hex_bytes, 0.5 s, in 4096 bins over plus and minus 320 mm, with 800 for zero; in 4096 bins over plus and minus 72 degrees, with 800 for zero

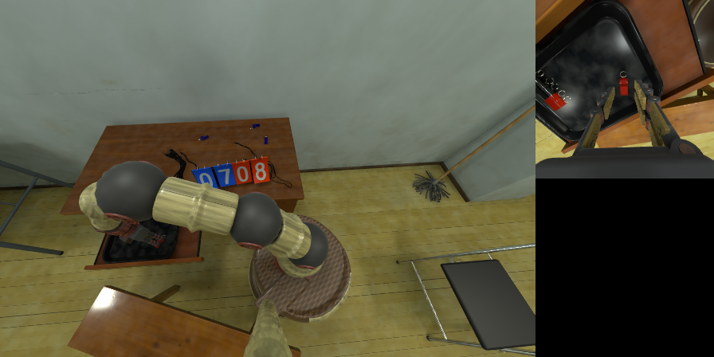R -527 864 183, 0 100 0, 91 0 -42, 41. Base. Camera 937, 0 86 51, 100 -1 0

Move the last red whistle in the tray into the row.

80D7F68CF7F680380BE23800800800
